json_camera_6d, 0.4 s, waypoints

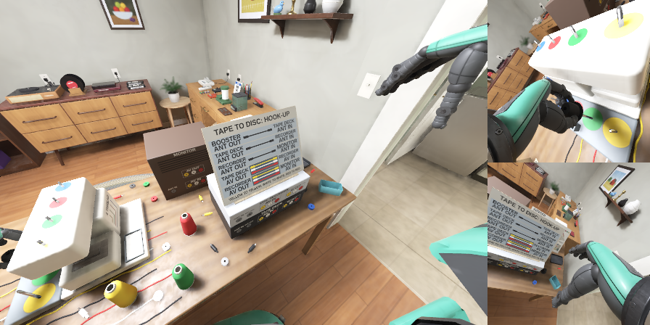R 310 -111 305, -4 66 75, -26 -73 63, 96, tips 15 -12 123, 21 106 124, 4 106 125, -13 107 122, -28 104 102. L -640 259 451, -2 75 66, -14 65 -75, 26, tips 15 -25 124, 24 -65 124, 6 -68 125, -10 -43 56, -22 -42 51. Base. Head -15 38. Camera 656, 1 -76 -65
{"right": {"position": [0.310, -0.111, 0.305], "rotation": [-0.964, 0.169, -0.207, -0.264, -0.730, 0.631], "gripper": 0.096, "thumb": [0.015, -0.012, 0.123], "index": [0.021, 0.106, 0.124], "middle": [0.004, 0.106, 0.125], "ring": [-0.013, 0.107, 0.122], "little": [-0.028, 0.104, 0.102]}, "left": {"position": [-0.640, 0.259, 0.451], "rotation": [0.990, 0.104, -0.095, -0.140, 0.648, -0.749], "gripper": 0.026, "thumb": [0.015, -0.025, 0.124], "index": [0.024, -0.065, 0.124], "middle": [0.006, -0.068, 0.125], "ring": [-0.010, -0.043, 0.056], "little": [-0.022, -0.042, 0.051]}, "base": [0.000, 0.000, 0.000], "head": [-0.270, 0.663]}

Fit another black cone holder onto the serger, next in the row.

{"right": {"position": [0.310, -0.110, 0.305], "rotation": [-0.964, 0.169, -0.208, -0.264, -0.730, 0.631], "gripper": 0.096, "thumb": [0.015, -0.012, 0.123], "index": [0.021, 0.106, 0.124], "middle": [0.004, 0.106, 0.125], "ring": [-0.013, 0.107, 0.122], "little": [-0.028, 0.104, 0.102]}, "left": {"position": [-0.638, 0.265, 0.452], "rotation": [0.990, 0.111, -0.088, -0.139, 0.647, -0.750], "gripper": 0.012, "thumb": [0.015, -0.041, 0.120], "index": [0.022, -0.060, 0.123], "middle": [0.006, -0.058, 0.121], "ring": [-0.010, -0.043, 0.056], "little": [-0.021, -0.041, 0.051]}, "base": [0.000, 0.000, 0.000], "head": [-0.270, 0.663]}
